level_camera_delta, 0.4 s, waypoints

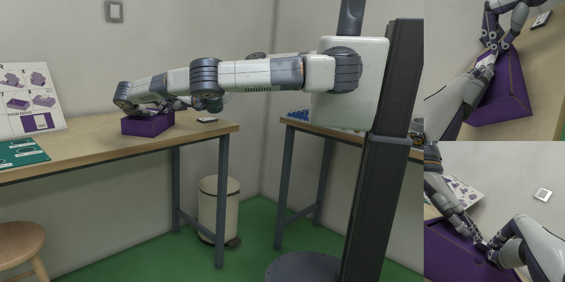R -197 280 1271, -74 64 20, -62 -77 16, 0, tips 15 38 124, 21 50 125, 5 51 125, -12 49 122, -28 49 109. L -265 345 1179, -1 97 26, 3 26 -97, 33, tips 55 -104 74, 28 -145 95, 5 -157 97, -17 -148 94, -40 -121 87. Camera 1186, 1 31 95, 100 -3 0

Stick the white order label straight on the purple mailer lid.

R500500500500500500501t500511496i499494498m499497499r501497499l500500500 L502513501496500499497t500500500i499502502m499504507r499505505l499498497
